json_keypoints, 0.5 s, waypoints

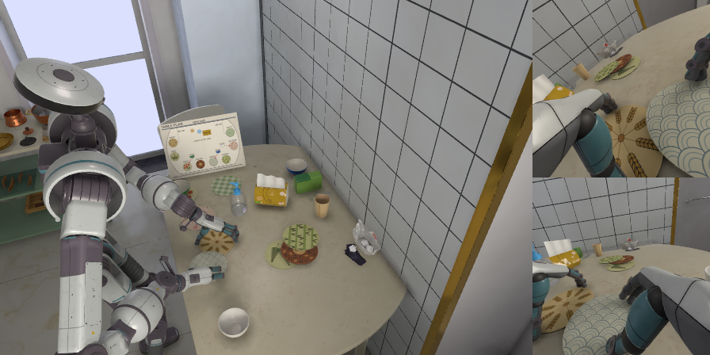R 319 -161 30, 29 59 -75, 94 -33 10, 79, tips 21 8 153, 30 108 155, 5 108 155. L 408 12 7, 2 0 -100, -96 28 -2, 119, tips 23 33 141, 30 -144 144, 6 -145 144. Base. Camera 229 -1295 1441, 24 73 -64, 94 -35 -4
{"right": {"points": [284.3, -232.5, 119.7, 272.8, -144.8, 24.6, 366.0, -177.9, 34.7], "thumb": [21.5, 8.0, 153.4], "index": [30.1, 107.7, 154.8], "middle": [5.2, 108.1, 154.7]}, "left": {"points": [405.3, 11.9, 126.6, 341.5, 31.0, 4.9, 475.1, -7.4, 8.3], "thumb": [23.4, 32.6, 141.2], "index": [30.3, -144.3, 143.7], "middle": [6.4, -145.2, 143.7]}, "base": [0.0, 0.0, 0.000]}

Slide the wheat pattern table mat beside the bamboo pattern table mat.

{"right": {"points": [285.0, -232.5, 117.2, 273.3, -145.1, 21.8, 366.7, -178.1, 32.0], "thumb": [19.3, 7.7, 152.7], "index": [30.0, 107.7, 154.8], "middle": [5.4, 106.8, 154.7]}, "left": {"points": [528.4, 19.7, 126.6, 460.1, 31.1, 6.5, 597.5, 10.1, 6.7], "thumb": [21.8, 28.0, 143.4], "index": [29.7, -141.9, 145.1], "middle": [5.3, -144.9, 144.7]}, "base": [-0.6, -0.1, 0.000]}
